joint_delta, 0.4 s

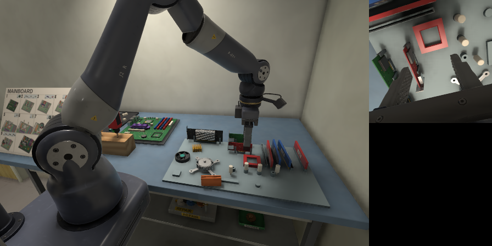R joints 50 43 79 1 59 40, 383 -375 105, 0 1 -100, -100 0 0, 61. Torso joints 539. Base. Camera -183 -334 424, 86 28 -42, 27 -96 -7

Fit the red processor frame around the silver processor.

R531553470496475476500 B500500500
